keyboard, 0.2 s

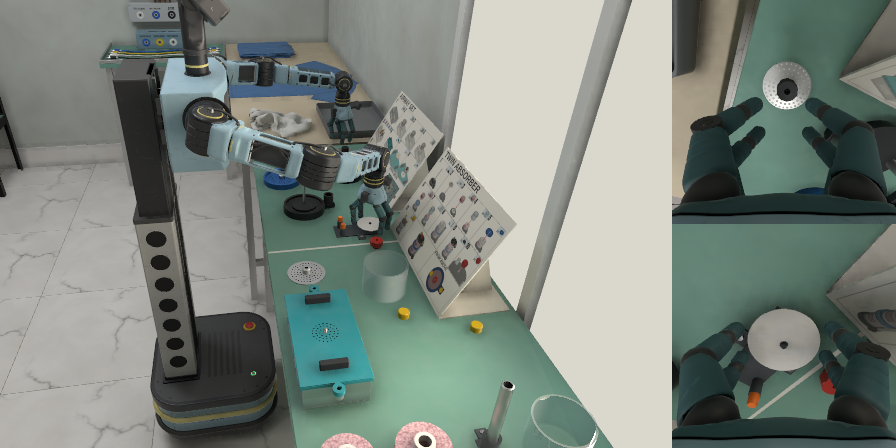R 131 858 1365, 0 100 0, 78 0 -62, 83, tips 18 -49 131, 19 50 131, -19 49 131, -19 -50 131. L 45 818 1926, 0 100 0, 58 0 -81, 43, tips 19 30 131, 19 -30 131, -19 -30 131, -19 30 131. Base. Camera 885, 2 54 84, 100 -3 0

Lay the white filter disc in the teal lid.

R> x20 thumb 0 6 0 index 0 -5 0 middle 0 -5 0 ring 0 5 0
